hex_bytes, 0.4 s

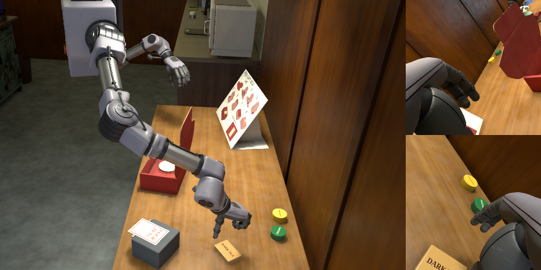R 132 872 952, 0 100 0, 85 0 53, 95, tips 15 -8 124, 26 102 125, 5 102 125, -11 40 66, -27 38 60. L -92 713 1782, 21 94 -27, -59 34 73, 52, tips 15 -13 124, 24 -81 125, 5 -80 126, -14 -81 121, -35 -81 109. Base. Camera 1763, 2 49 87, 100 -5 0

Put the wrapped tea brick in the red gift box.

7E07FFA9780080080021E7FC8608027FB7AD8018007CB8008008008008008008008008008008008008007468008008008008008008008008008008008008008008007FE7FC800
